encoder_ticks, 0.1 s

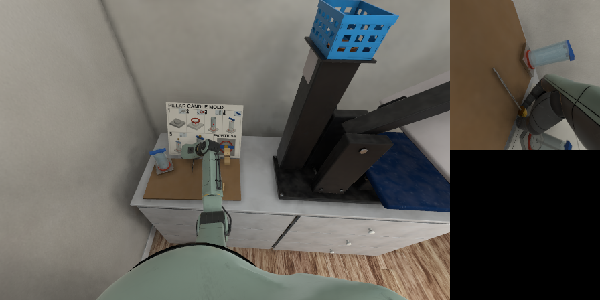R joints 22 28 70 37 -65 -101, 766 -162 22, 50 -27 -82, 48 88 0, 8, tips 19 37 149, 21 75 150, 8 52 90, -14 48 80. Torso joints 597. Base. Camera 100 -35 814, 59 -29 -75, -44 -90 0
2300,2369,2845,2468,1307,896,8,19,37,149,21,75,150,8,52,90,-14,48,80,597,0,0,2048

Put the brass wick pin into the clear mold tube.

2300,2369,2845,2468,1307,896,0,20,43,147,22,68,148,8,52,87,-14,48,78,597,0,0,2048
